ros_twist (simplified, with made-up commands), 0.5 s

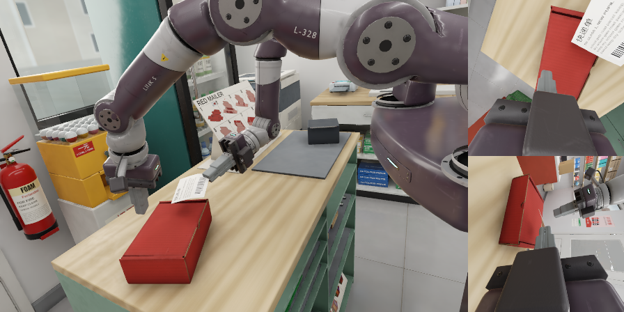R 523 -37 142, 57 78 -27, 16 22 96, 0. L 643 87 136, 19 -18 -96, -98 -10 -17, 0. Base. Camera 304 557 432, 23 -90 -37, -97 -19 -14

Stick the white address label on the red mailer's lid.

right_twist: {linear: {x: 0.074, y: 0.094, z: -0.082}, angular: {x: 0.06, y: -0.02, z: 0.31}}
right_gripper: {position: 0.000}
left_twist: {linear: {x: 0.013, y: -0.017, z: -0.007}, angular: {x: 0.01, y: -0.01, z: 0.00}}
left_gripper: {position: 0.000}
cmd_vel: {linear: {x: 0.000, y: 0.000}, angular: {z: 0.000}}
